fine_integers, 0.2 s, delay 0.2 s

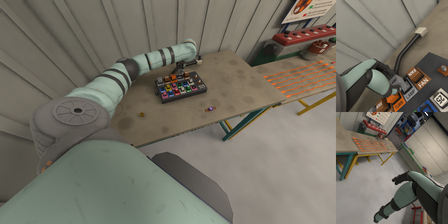R 356 -472 358, 0 0 -100, 91 -42 0, 81, tips 13 -10 103, 18 89 104, 3 90 105. L 615 338 98, 0 0 -100, -61 -79 0, 19, tips 13 -22 104, 19 -53 105, 4 -54 105. Base. Camera 80 41 555, 43 33 -84, 57 -82 -3
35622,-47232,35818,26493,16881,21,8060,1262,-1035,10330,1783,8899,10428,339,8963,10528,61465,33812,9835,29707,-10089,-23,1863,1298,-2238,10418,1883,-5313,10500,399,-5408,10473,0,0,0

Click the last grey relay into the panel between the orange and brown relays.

35628,-47253,35807,26492,16882,34,8060,1258,-1031,10331,1784,8896,10429,337,8960,10529,61473,33918,9685,29705,-10100,-26,365,1479,-4344,9698,1746,-3931,10010,405,-4691,10198,5,2,3
